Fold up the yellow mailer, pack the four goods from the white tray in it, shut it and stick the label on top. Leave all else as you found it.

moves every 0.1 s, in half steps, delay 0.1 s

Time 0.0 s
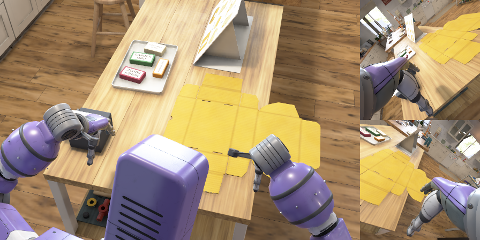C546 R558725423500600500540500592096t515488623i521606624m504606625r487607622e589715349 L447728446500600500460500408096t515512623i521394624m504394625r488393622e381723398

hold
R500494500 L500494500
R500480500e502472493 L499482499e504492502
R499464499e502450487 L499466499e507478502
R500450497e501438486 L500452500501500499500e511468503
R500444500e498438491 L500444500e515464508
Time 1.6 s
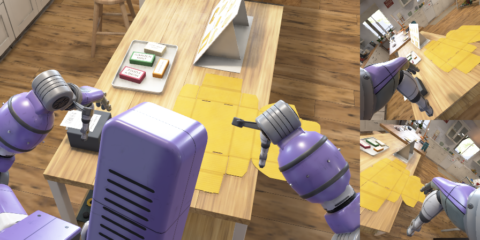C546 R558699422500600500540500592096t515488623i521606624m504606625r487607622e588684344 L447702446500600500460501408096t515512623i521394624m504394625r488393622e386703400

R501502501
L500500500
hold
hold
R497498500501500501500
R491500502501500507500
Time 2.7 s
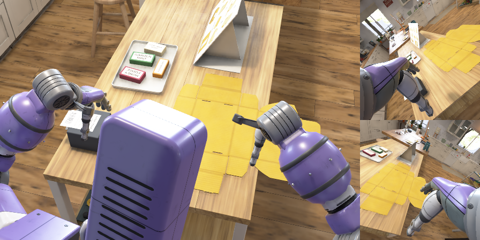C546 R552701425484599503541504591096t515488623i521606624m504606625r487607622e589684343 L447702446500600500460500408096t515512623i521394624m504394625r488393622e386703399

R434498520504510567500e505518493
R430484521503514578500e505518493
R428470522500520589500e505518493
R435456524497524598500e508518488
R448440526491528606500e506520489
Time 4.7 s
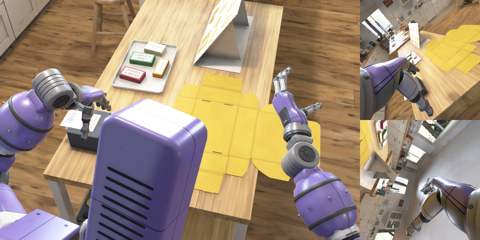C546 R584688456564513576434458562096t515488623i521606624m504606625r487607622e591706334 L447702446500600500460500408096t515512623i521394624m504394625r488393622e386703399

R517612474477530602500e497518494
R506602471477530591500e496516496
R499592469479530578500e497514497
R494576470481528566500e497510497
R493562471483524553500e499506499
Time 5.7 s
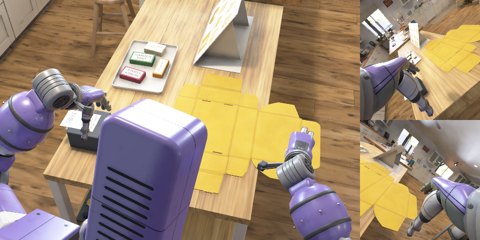C546 R584732442517591538535459584096t515488623i521606624m504606625r487607622e590713332 L447702446500600500460500408096t515512623i521394624m504394625r488393622e386702399

R500500500500500500500
hold
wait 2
B500501499
B499503498
B499505497
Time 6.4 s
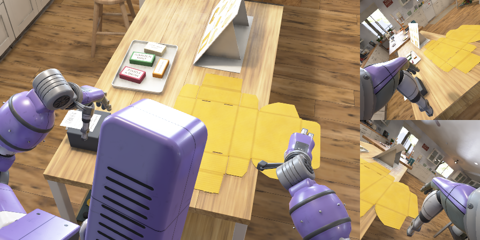C546 R584732442516591537536460584096t515488623i521606624m504606625r487607622e590713332 L447702446500600500460500408096t515512623i521394624m504394625r488393622e386703399

B499506496
B498508495
B498509494
B498510493
B497512492
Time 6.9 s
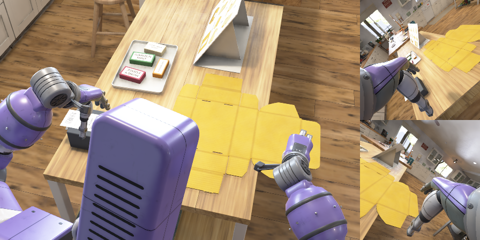C546 R583732440517591537538460583096t515488623i521606624m504606625r487607622e587713331 L446702447500600500459500409096t515512623i521394624m504394625r488393622e384703401

B497514491
B497515491
B497516490
B496518488
B496520487
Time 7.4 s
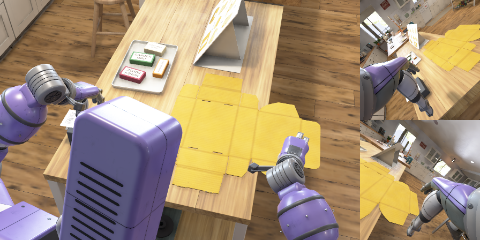C546 R580732438518591536541460582096t515488623i521606624m504606625r487607622e580713329 L443702450500600500456500410096t515512623i521394624m504394625r488393622e380702406

B495521487
B495522486
B495523485
B495525483
B495526483
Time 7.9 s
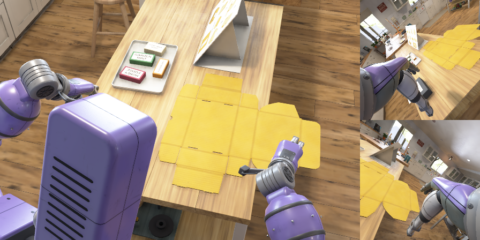C546 R575732434520591535545460580096t515488623i521606624m504606625r487607622e570713325 L439702454500600500451500413096t515512623i521394624m504394625r488393622e374702413

B494526483
B494528482
B494529480
B494531480
B493532480
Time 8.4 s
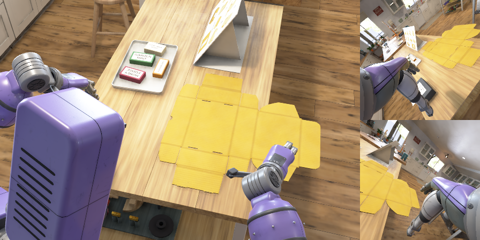C546 R569732430522591534550459576096t515488623i521606624m504606625r487607622e557713322 L435702459500600500445500416096t515512623i521394624m504394625r488393622e367702422

B493533479
B493533478
B493534477
B493536477
B493537476
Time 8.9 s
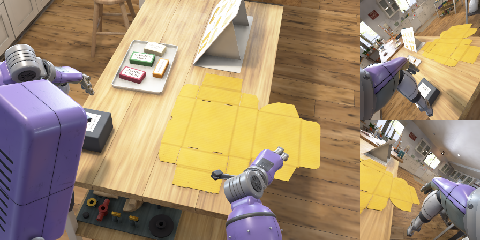C546 R561732426525591532556460572096t515488623i521606624m504606625r487607622e541713319 L430702465500600500439500421096t515512623i521394624m504394625r488393622e360702434

B493537476
B492537475
B492538475
B492539474
B492539475
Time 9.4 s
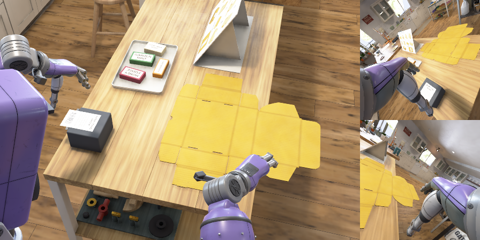C546 R552732422528591530563459567096t515488623i521606624m504606625r487607622e522713317 L425702473500600500432500427096t515512623i521394624m504394625r488393622e352702448

B492540474
B492541474
B492542473
B492541473
B491541473
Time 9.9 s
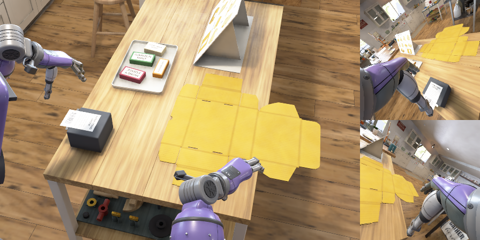C546 R542732419530591527569459560096t515488623i521606624m504606625r487607622e502713317 L420702482500600500425500434096t515512623i521394624m504394625r488393622e346702464

B491542473
B491543472
B492543472
B492543472
B492542473
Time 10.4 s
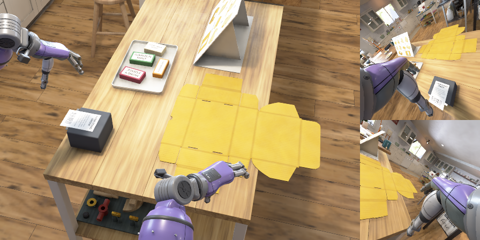C546 R531732416533591523575459553096t515488623i521606624m504606625r487607622e481713319 L416702491500600500418500442096t515512623i521394624m504394625r488393622e340702481

B491542472
B491542473
B492542473
B492543472
B492541473
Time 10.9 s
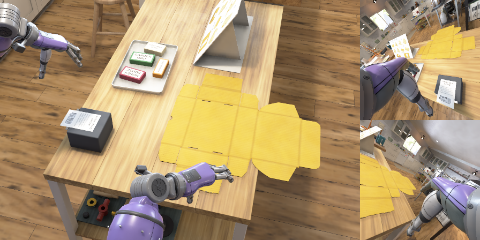C546 R520732415535591520580459545096t515488623i521606624m504606625r487607622e460713324 L413702501500600500413500451096t515512623i521394624m504394625r488393622e337702499

B491542473
B491542473
B492540474
B492541473
B492540474
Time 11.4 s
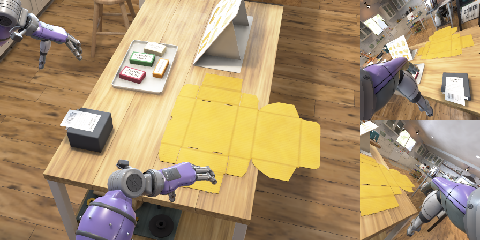C546 R509732415537591516584459537096t515488623i521606624m504606625r487607622e440713330 L412702511500600500408500460096t515512623i521394624m504394625r488393622e335702517

B492539475
B492539475
B493537475
B493537475
B493537476
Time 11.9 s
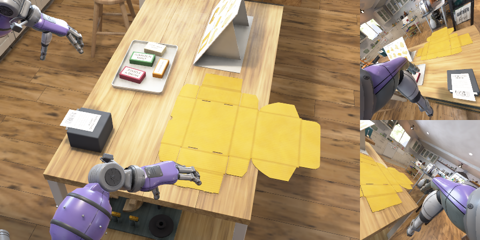C546 R499732415538591513587459529096t515488623i521606624m504606625r487607622e423713337 L411702521500600500405500468096t515512623i521394624m504394625r488393622e336702533

B492536477
B492534478
B493533478
B494533479
B494532479
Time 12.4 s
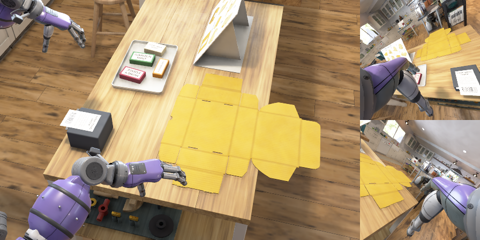C546 R490732416539591510589459521096t515488623i521606624m504606625r487607622e407713345 L411702529500600500403500477096t515512623i521394624m504394625r488393622e337702548

B494530480
B494529481
B494528482
B494528482
B494526483
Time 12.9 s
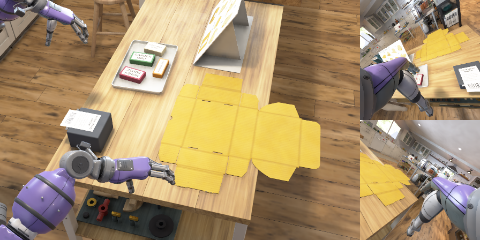C546 R482732419540591507590460515096t515488623i521606624m504606625r487607622e394713354 L412702536500600500401500484096t515512623i521394624m504394625r488393622e339702561

B494525484
B495523485
B496522485
B496521486
B496520487
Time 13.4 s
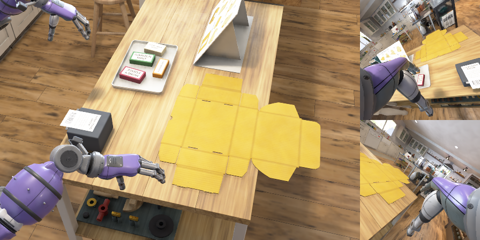C546 R476732420540591504591460510096t515488623i521606624m504606625r487607622e385713361 L413702542500600500401500489096t515512623i521394624m504394625r488393622e342702571

B496518489
B496516490
B496515490
B497514491
B498512492
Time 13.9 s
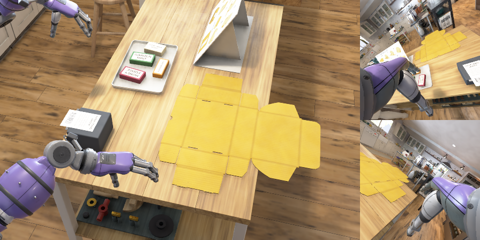C546 R472732422540591503591460506096t515488623i521606624m504606625r487607622e378713367 L414702546500600500400500493096t515512623i521394624m504394625r488393622e344702578

B498510493
B498509494
B498508495
B499506496
B499504497
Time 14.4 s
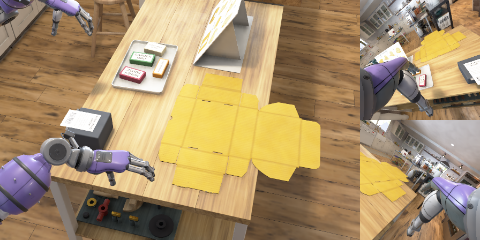C546 R470732423540591502591460504096t515488623i521606624m504606625r487607622e374713370 L414702549500600500400500496096t515512623i521394624m504394625r488393622e346702583

B499503498
hold
hold
hold
hold
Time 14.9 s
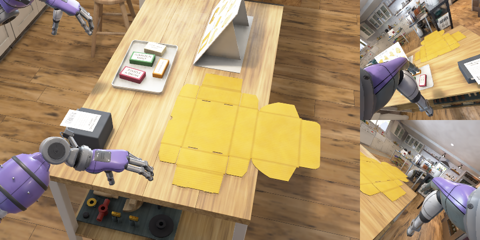C546 R469732423540591502591460503096t515488623i521606624m504606625r487607622e373713371 L414702549500600500400500496096t515512623i521394624m504394625r488393622e346702584

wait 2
B501501499
B502504498
B505508496
B507513494
B509516492
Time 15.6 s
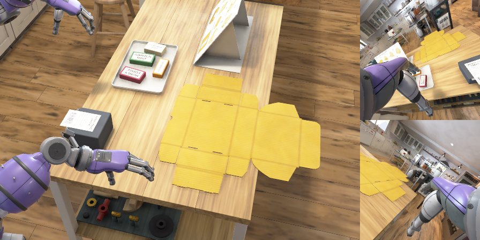C546 R470732423540591502591459503096t515488623i521606624m504606625r487607622e373713372 L416702549500600500400500497096t515512623i521394624m504394625r488393622e347703585

B511520490
B514523488
B516526487
B517529486
B519532484
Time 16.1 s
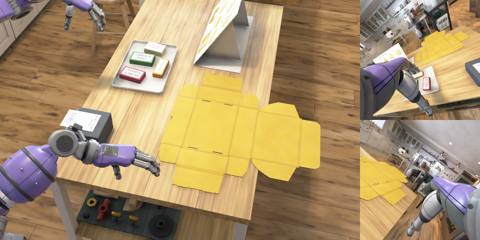C546 R474732428540591500591460499096t515488623i521606624m504606625r487607622e376713380 L425702556500600500400500500096t515512623i521394624m504394625r488393622e358702594

B520533483
B521536482
B522537481
B523539480
B523539481
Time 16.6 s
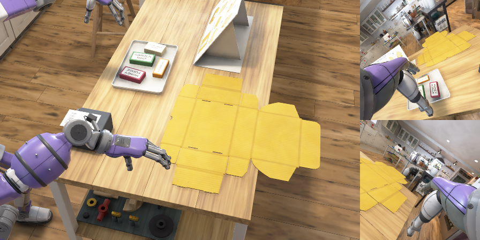C546 R482732435540591497591460494096t515488623i521606624m504606625r487607622e380713393 L441702566500600500400500507096t515512623i521394624m504394625r488393622e376702608

B524540480
B524539480
B523538480
B523538481
B522537481
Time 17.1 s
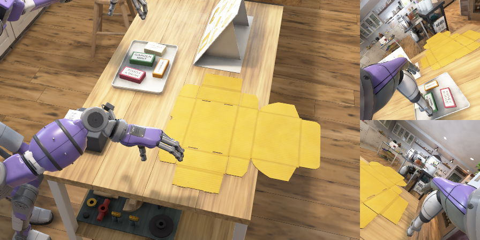C546 R491732442540591494591460487096t515488623i521606624m504606625r487607622e387713408 L460702576500600500401500514096t515512623i521394624m504394625r488393622e398702622

B521536482
B520533483
B519531485
B517528486
B514525487
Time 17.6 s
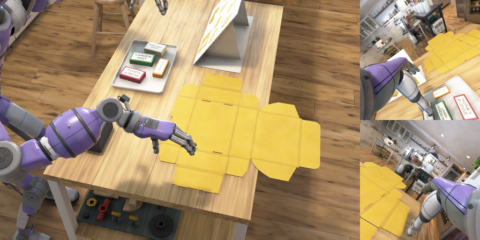C546 R500732448540591492589460481096t515488623i521606624m504606625r487607622e394713421 L477702584500600500402500520096t515512623i521394624m504394625r488393622e419702634

B513522488
B511519491
B509515493
B506511494
B504508496
